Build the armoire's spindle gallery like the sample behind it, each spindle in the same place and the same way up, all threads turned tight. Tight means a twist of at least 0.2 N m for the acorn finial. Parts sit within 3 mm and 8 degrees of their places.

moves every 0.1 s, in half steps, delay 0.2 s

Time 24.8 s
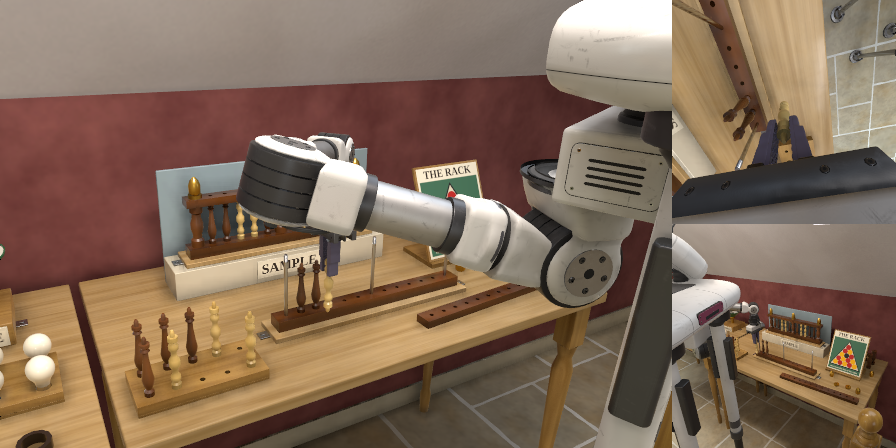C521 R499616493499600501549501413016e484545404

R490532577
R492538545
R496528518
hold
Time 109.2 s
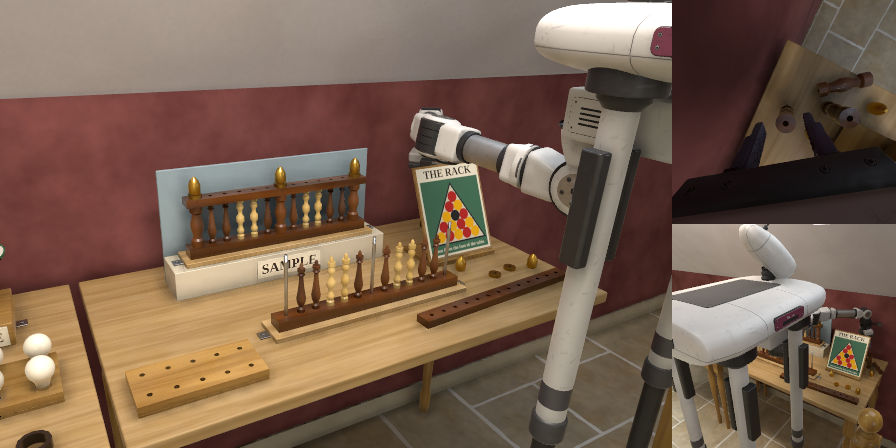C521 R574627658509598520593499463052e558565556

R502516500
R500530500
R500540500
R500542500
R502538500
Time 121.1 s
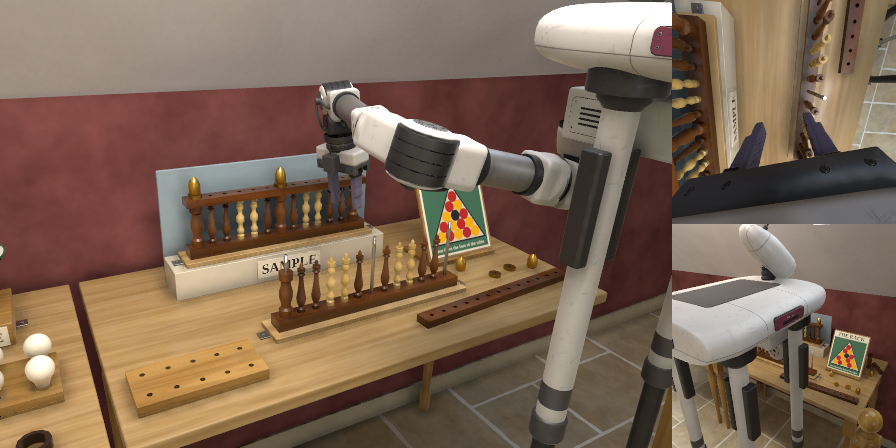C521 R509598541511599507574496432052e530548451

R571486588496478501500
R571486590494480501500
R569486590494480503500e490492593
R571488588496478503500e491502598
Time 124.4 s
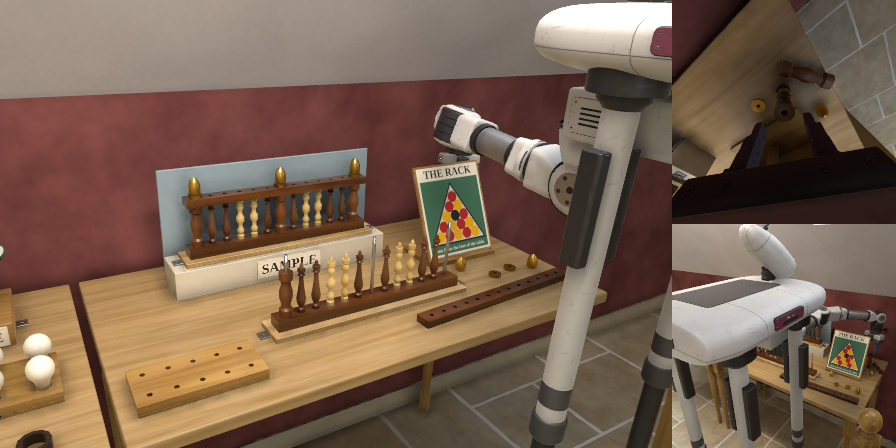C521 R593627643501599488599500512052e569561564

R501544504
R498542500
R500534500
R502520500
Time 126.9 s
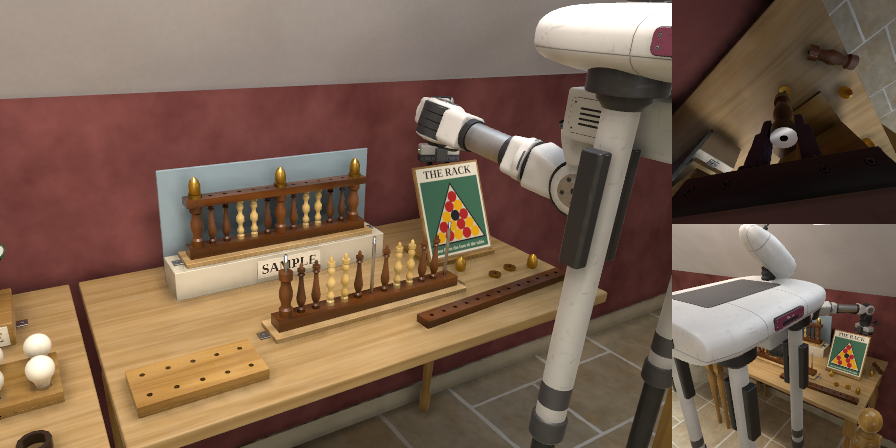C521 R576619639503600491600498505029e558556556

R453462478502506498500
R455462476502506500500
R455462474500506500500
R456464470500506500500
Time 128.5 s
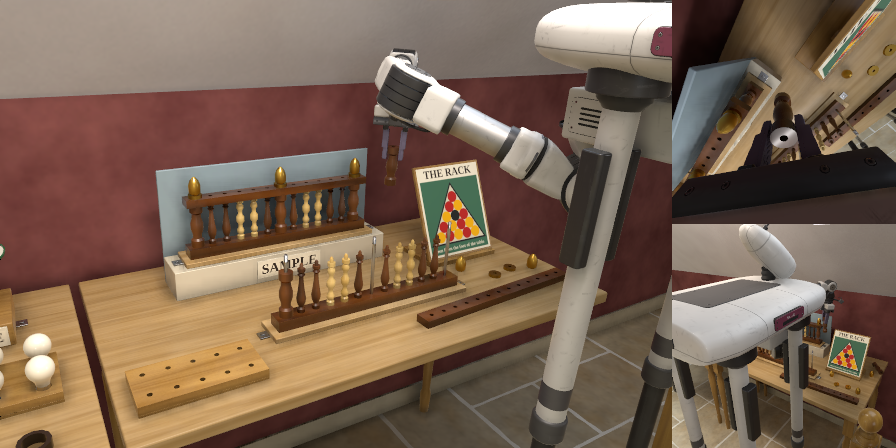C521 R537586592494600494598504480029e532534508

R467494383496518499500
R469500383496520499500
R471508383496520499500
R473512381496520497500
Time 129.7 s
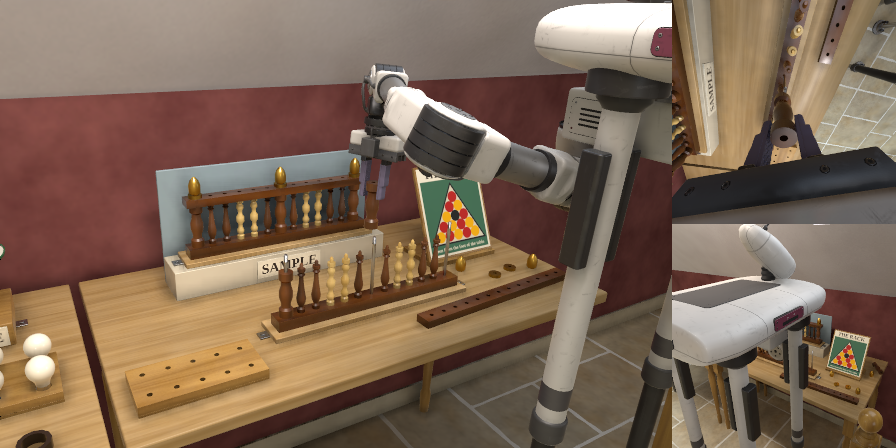C521 R520590525492599491582501443029e537541442

hold
hold
hold
R507502509
R514506518
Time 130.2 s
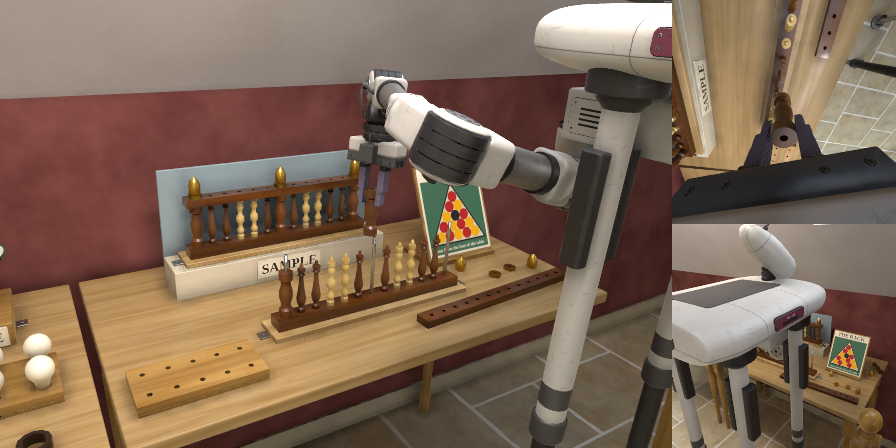C521 R519592522492599490582501442029e538543439

R517510524
R515510522
R508508513
R503508506
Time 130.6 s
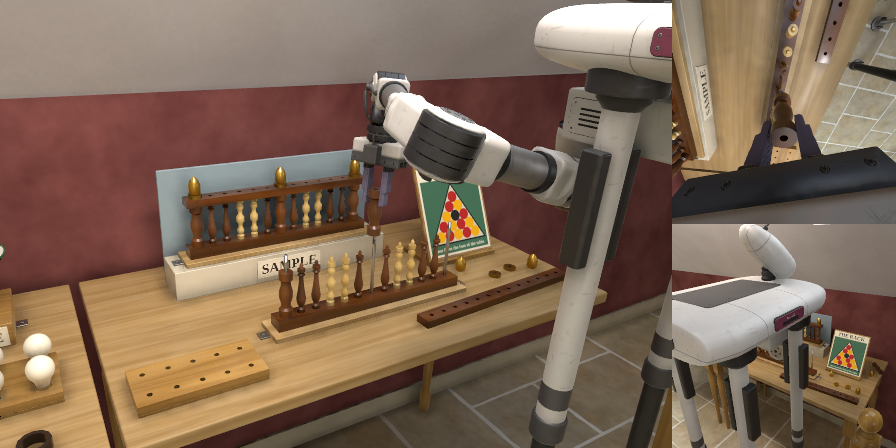C521 R522594526492599490582501442029e537543441

R500508500
R500512500
R500514500
R500518500500504500500
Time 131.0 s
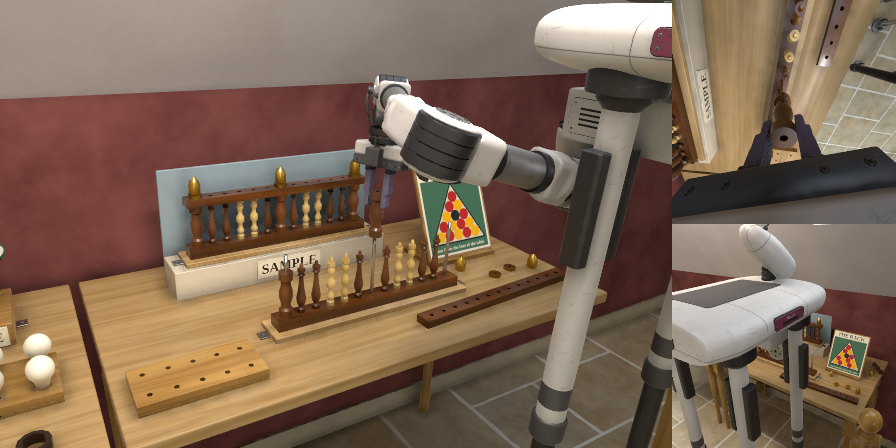C521 R522595527492599490582501442029e536543443

R500518500502518500500
R500516500502532500500
R500510500500540500500
R500508502500542500500
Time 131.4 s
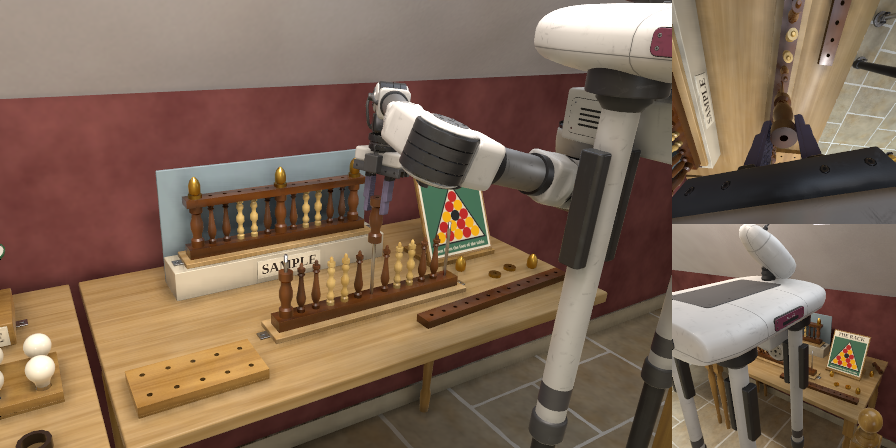C521 R522599527491599491577501436029e535545442

R500506502500542500500
R500506502500538500500
R500508502500526500500
hold
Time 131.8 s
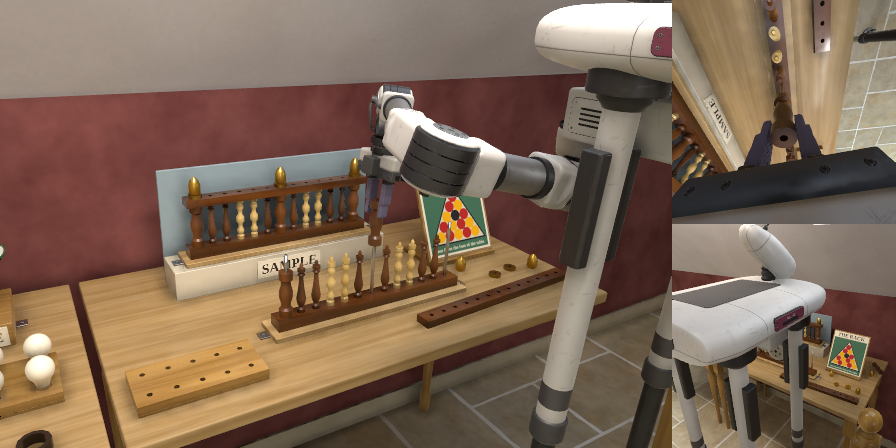C521 R522600527488599494556501417029e535548441

hold
hold
R500498500
hold
R500502500
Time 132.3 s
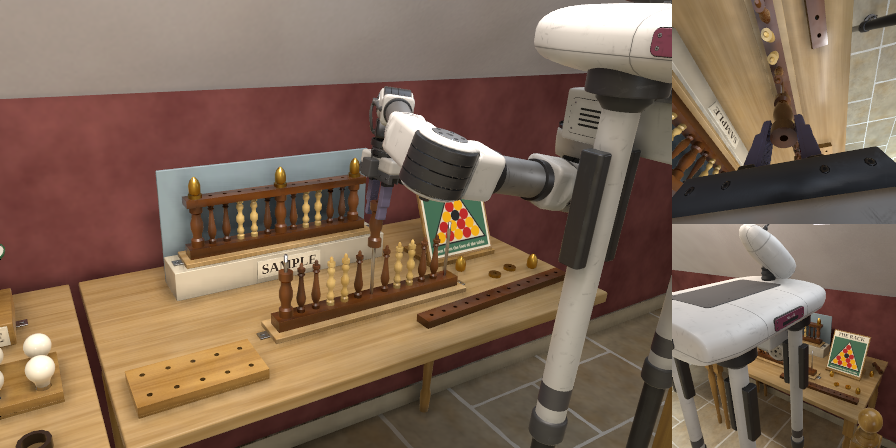C521 R522601527488599495549501413029e535549440

R500518500
R500536500
R500556500
R502568500
R502576500
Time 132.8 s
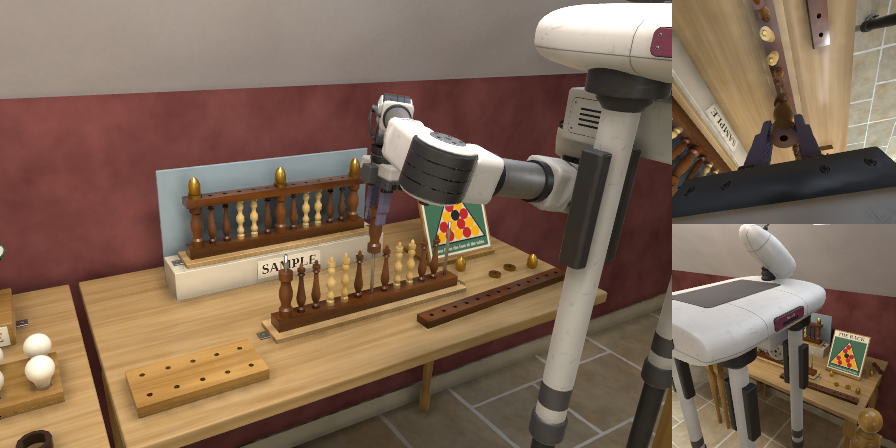C521 R522605527488599494549501413029e535551440

R502576500
R504574501
R504566501
R504550501
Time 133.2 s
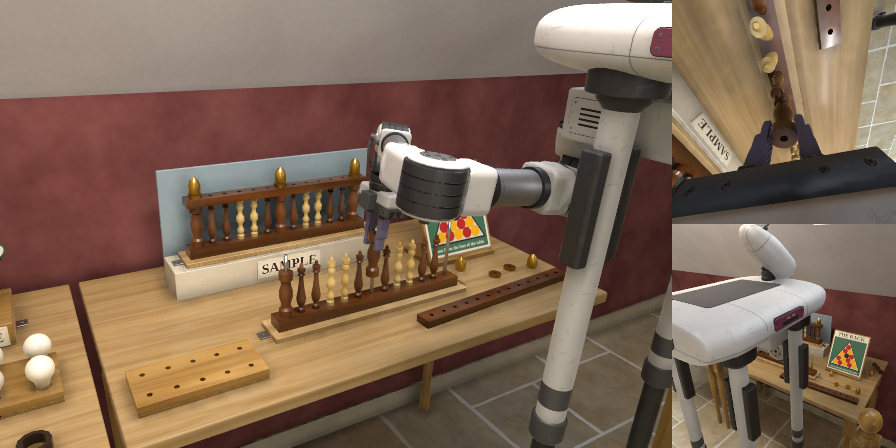C521 R522620527487599494549501413030e534557440

R504534501
R506518501
hold
hold
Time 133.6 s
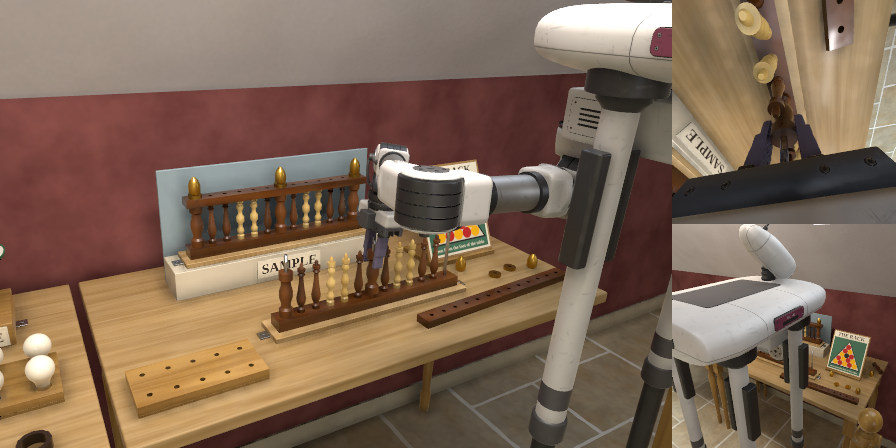C521 R521630527487599495549501413029e533562440

hold
R504500501500500498523
hold
hold
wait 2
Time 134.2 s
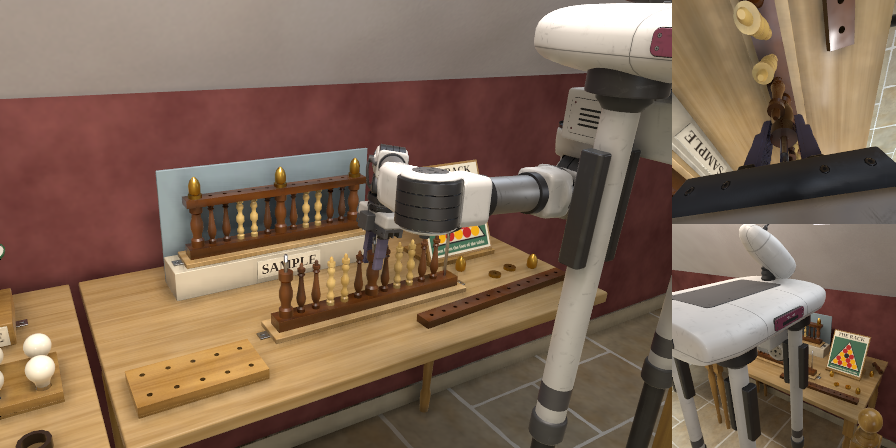C521 R522630527488599495549501413029e533563440

hold
R500490500
R500472500
R500450500e503484496
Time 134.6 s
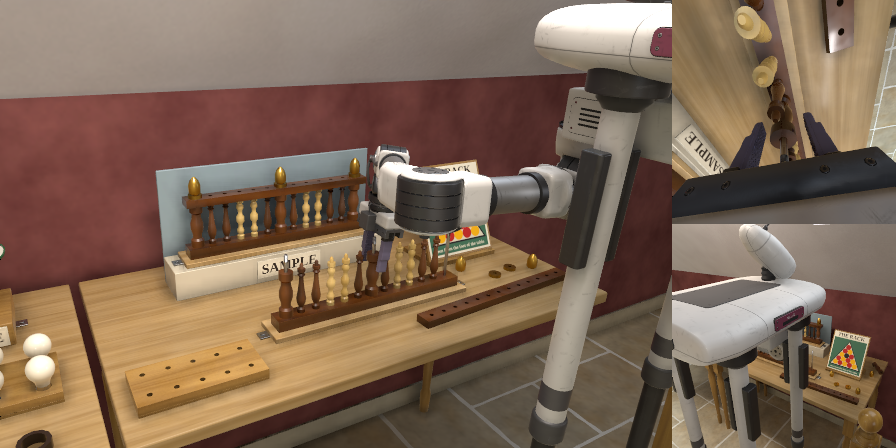C521 R522630527488599495549501413052e533563440

R500436500e505474495
R500432502500500500494e504468499
R501432504502498500500
R517436524508490501500
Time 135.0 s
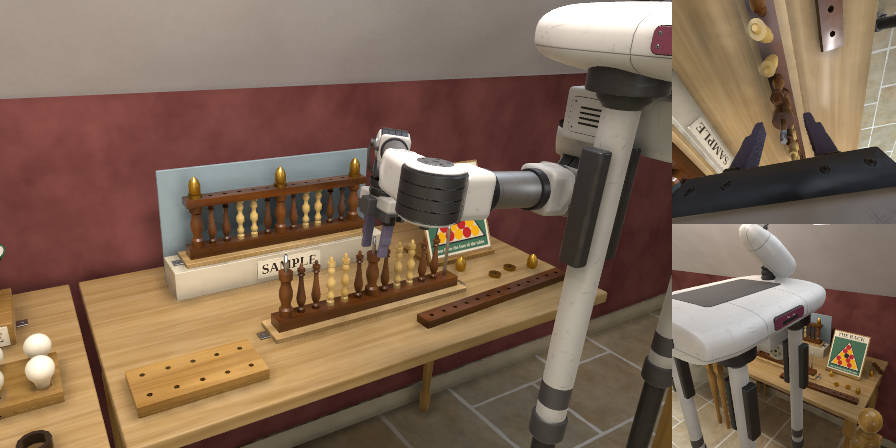C521 R522620527488599495549501413052e533560440

R539448554516476500500
R560458581524464501500
R567468592528458502500
R568472594530458502500
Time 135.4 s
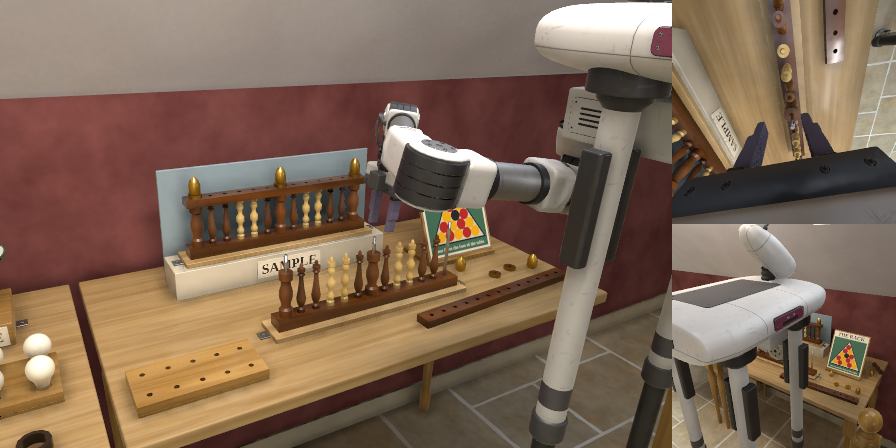C521 R528608534488599501558508419046e533554442

R568474596530458500500
R570474596530458500500
R570474596530458500500
R568474594530458500500
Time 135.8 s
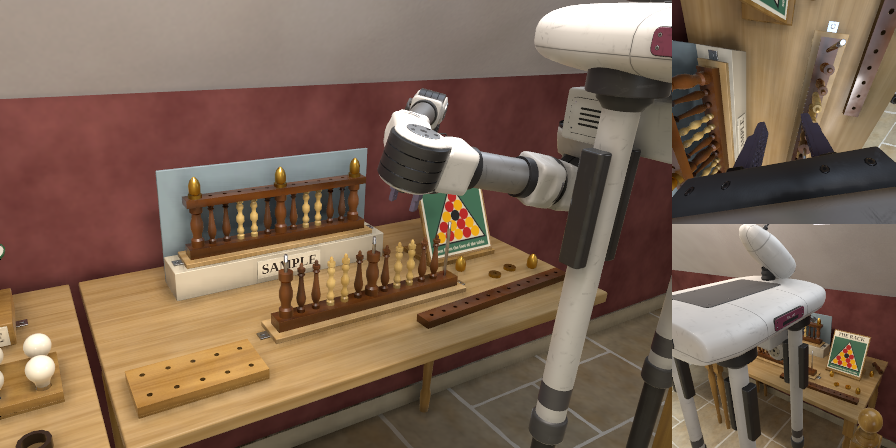C521 R541602553484597517579523443046e528551454

R566474594530456500500
R566476594530456500500
R568476594530458502500
R566476594530458502500
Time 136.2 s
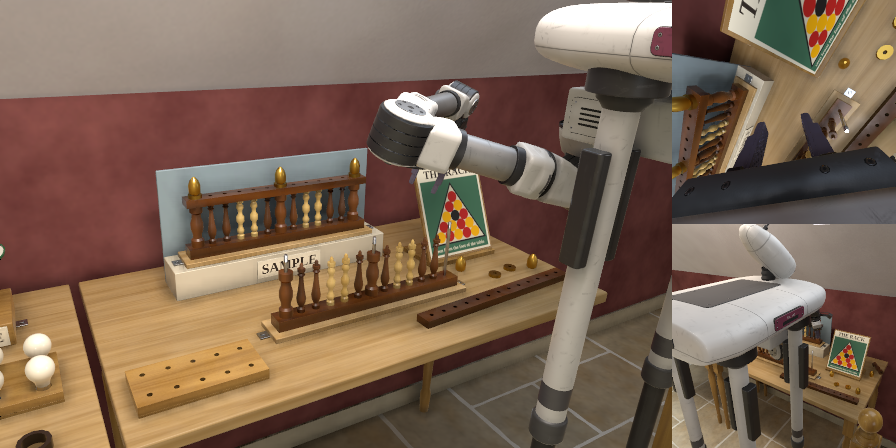C521 R555597572477592531591532474046e525545472

R567474592530458500500e515492633
R565474591530456500500e520510640
R567474592530456500500e536500640
R567474592530458502500e555482634
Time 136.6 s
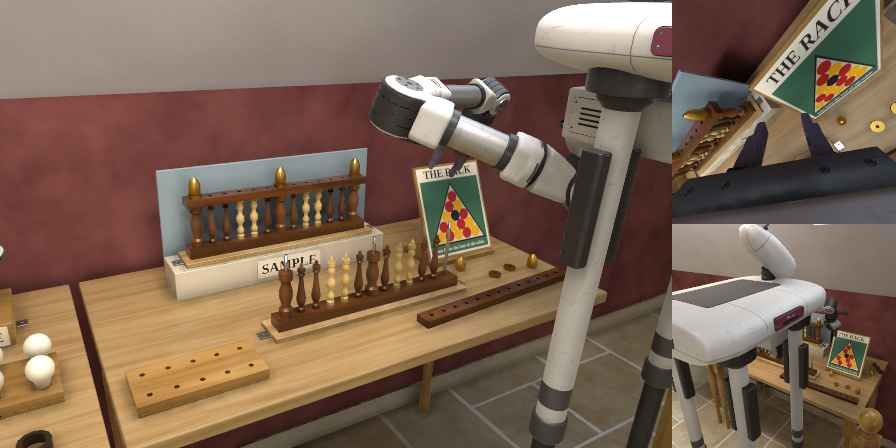C521 R569592591465585541594534508046e527539497

R567474590530458502500
R565474589530458502500
R565474589530458502500
R565476589530458502500
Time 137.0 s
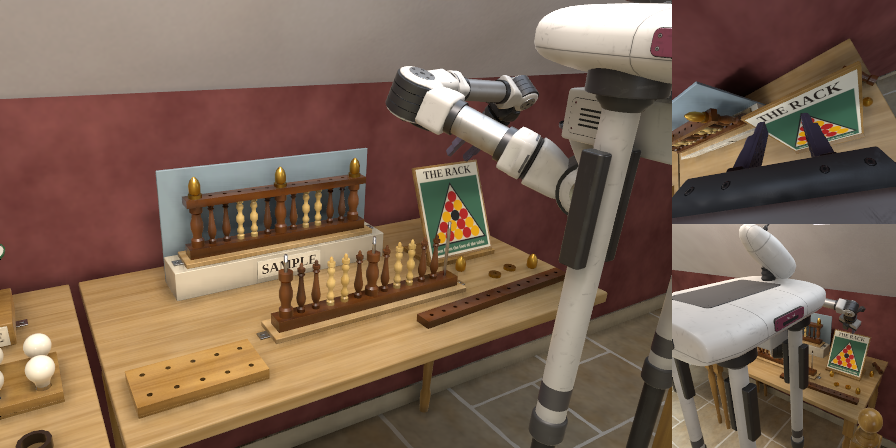C521 R583586609452575545586530542046e537537525

R567482588530458502500
R567492588530458502500e610500595
R567506586530458502500e617512590
R562528581530460502500
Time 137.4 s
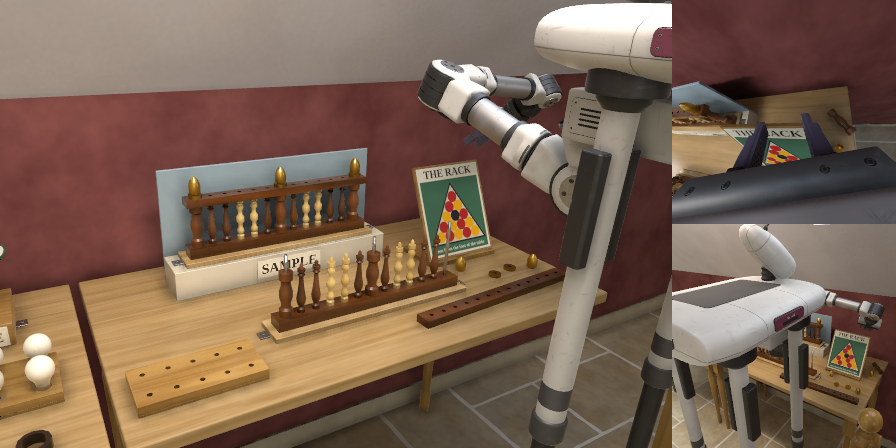C521 R596582627438566543568519571046e556536547

R557554572526466501500
R544580560520472501500
R533598543516480500500e573554542
R521610527510488501500e559540528
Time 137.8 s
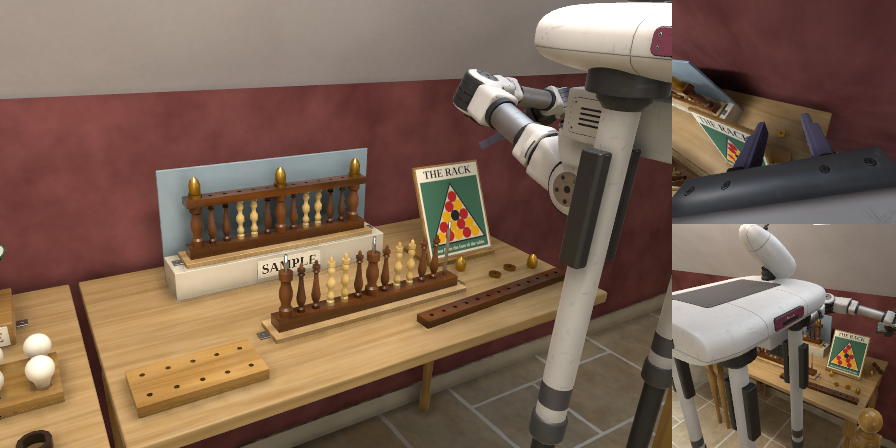C521 R609589642427558536547504588046e579542564

R510614513506494501500e538542519
R505618507e520556515
R502620502e511564511
R500618500
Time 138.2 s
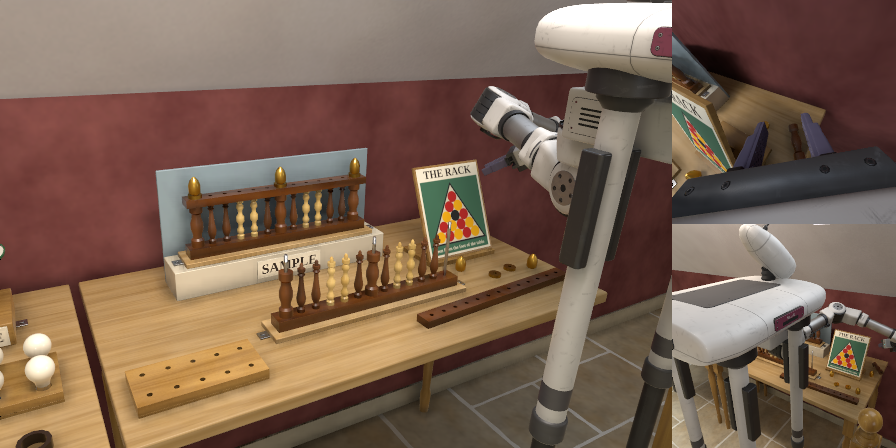C521 R613610647423555533539498592046e592552571

R500614498
R500600498
R500578498
R500548500
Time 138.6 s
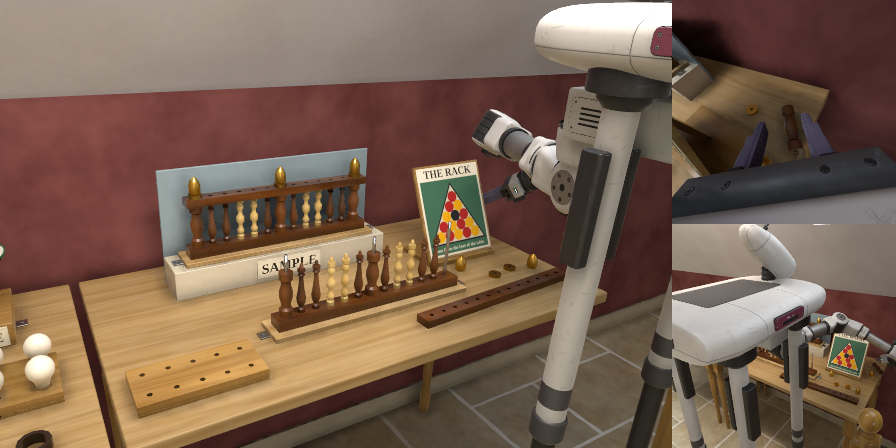C521 R613633648423555533538498592046e595565573

R500522500
hold
hold
hold
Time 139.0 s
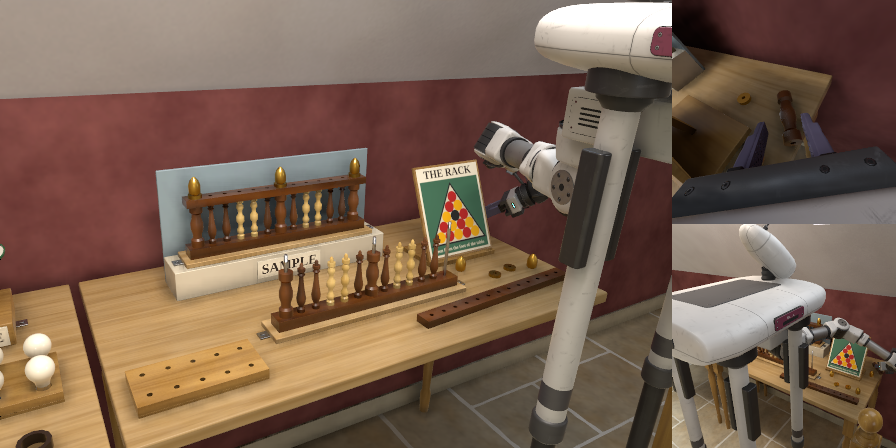C521 R613642648424555533539498592046e597572573

R501510506500498500500
R501524510500496500500
R501538508
R502542502
R500540500
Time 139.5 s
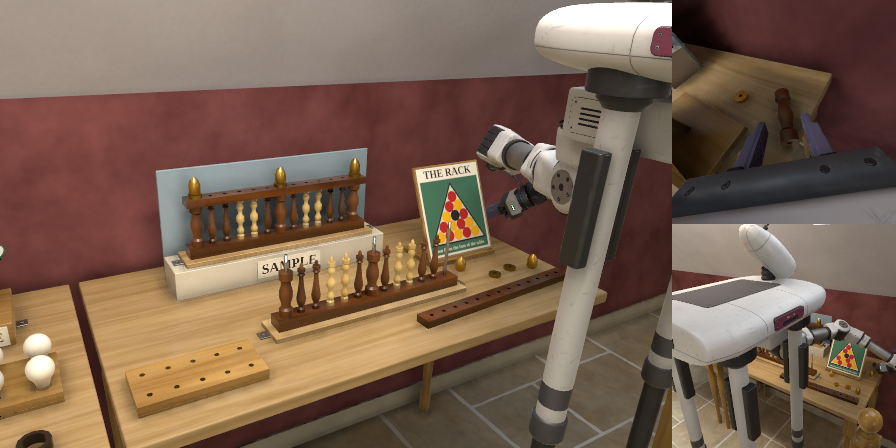C521 R613645649423556532537498593046e599574574

R500536498500500500460
R500522500500500500460
R502510500500500500460
R500500500
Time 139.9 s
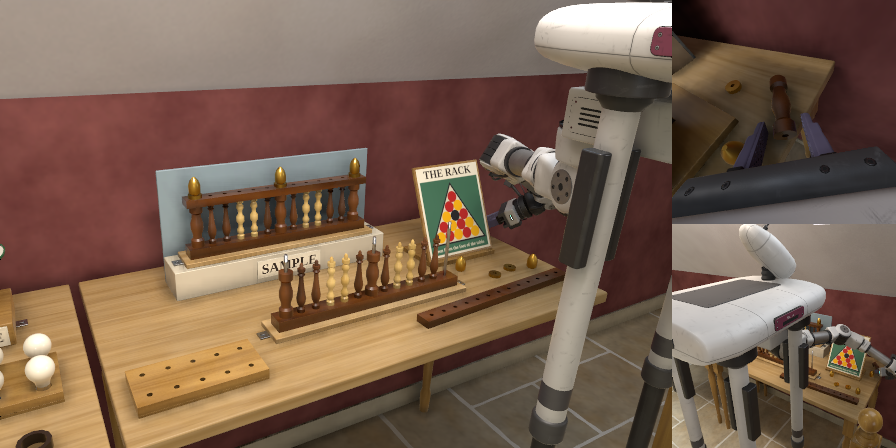C521 R613653649423555532537498593046e601579573

hold
hold
hold
R500500500500500500466
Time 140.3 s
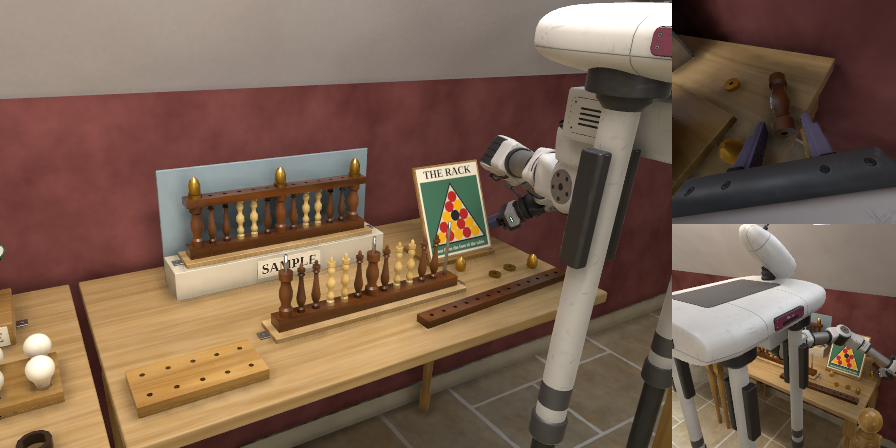C521 R613653649423555532537498593041e602580573

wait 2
R500496500
R500480500
R500460500
R500444500
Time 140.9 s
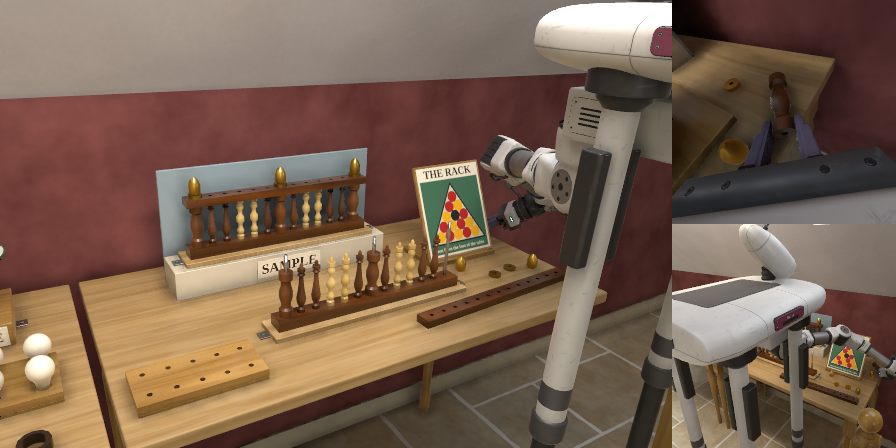C521 R613653649423555532537498593029e602580573

R500432502
R500422502
R500412502
R500402500
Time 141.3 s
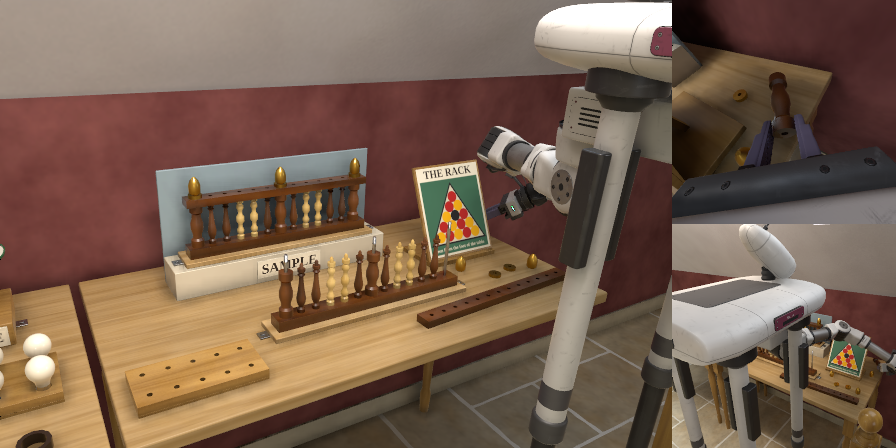C521 R613643649423555532537498593029e599574574

R498390500
R498384502
R500384502
R498386498500498498500
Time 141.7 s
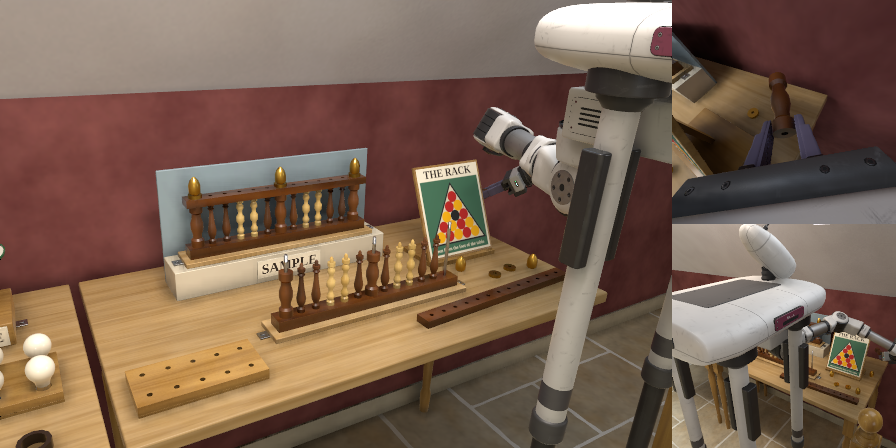C521 R613624649423555532537498593029e595562573

R495386491501496496500
R490388481501494490500
R484394468504490484500
R476404452505486476500
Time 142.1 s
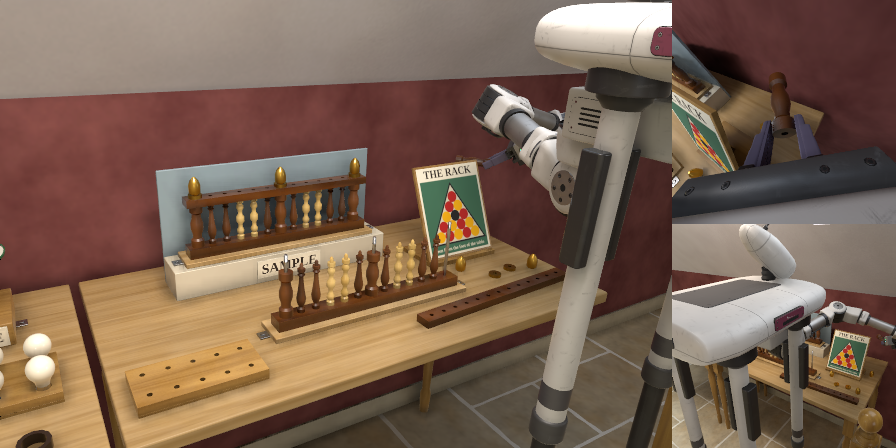C521 R613600648424557531536497593029e592549570

R470420436506482469500
R466440423509478463500
R461458414510474459500
R460476410510474455500e400484434
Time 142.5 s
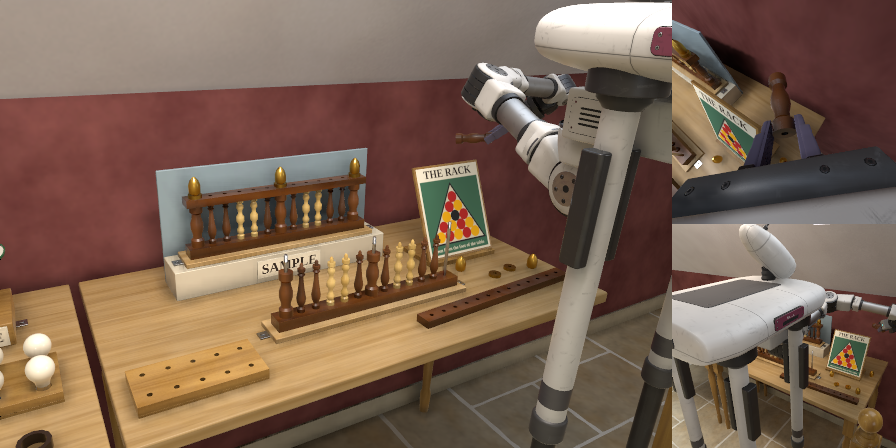C521 R609581639431567528528489595029e581537563

R462488408508474455500e398498430
R462498408508474455500
R463506410508474455500
R462510410510474455500e403522406
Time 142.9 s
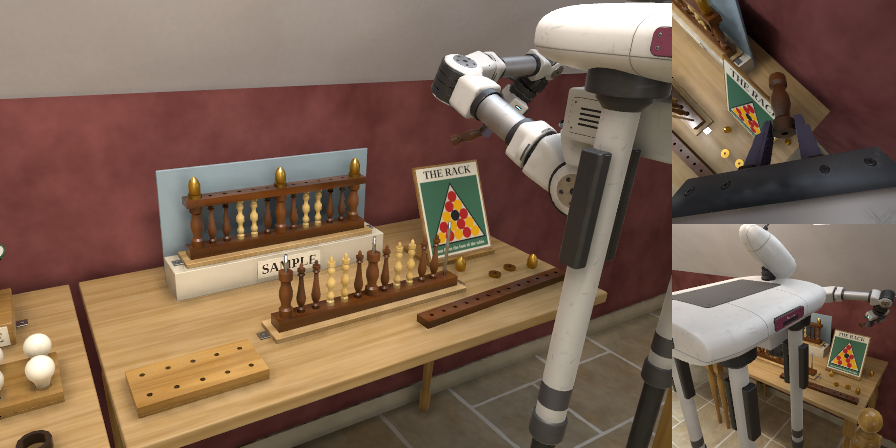C521 R601574621449583523506477597029e561534550

R463510410508474455500e409516393
R463508410508472453500e414528388
R465506413508474453500e421544385
R465506413510474453500e431538368
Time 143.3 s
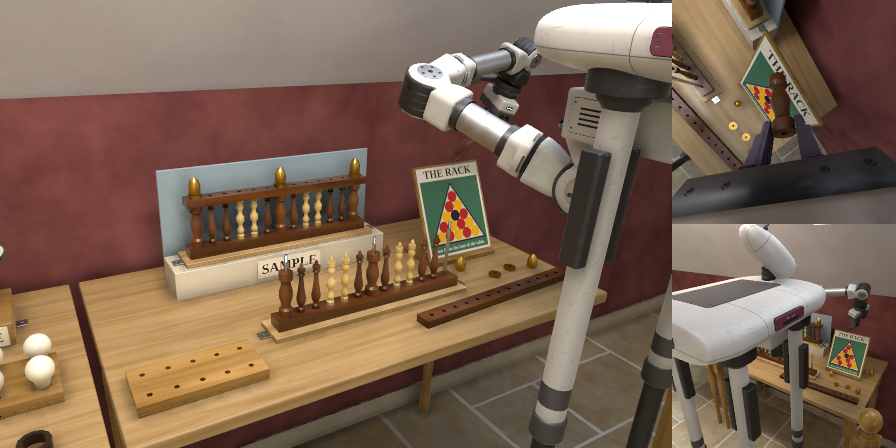C521 R593576603473594522482472594029e542537532

R465508413508474455500e440544361
R463508412508474455500
R465508415508476453500
R465512415510474453500
